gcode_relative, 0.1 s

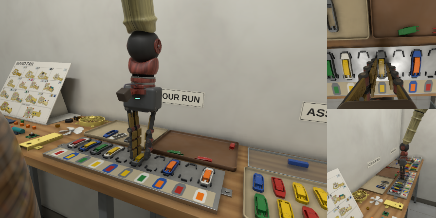R 500 -20 37, -2 0 -100, 1 -100 0, 22. Base. Camera 85 -257 267, 90 38 -22, 40 -92 4

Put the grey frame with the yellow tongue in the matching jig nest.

G91 G1 X0.0 Y0.0 Z0.0 A0.0 B0.0 C0.0 S13.0
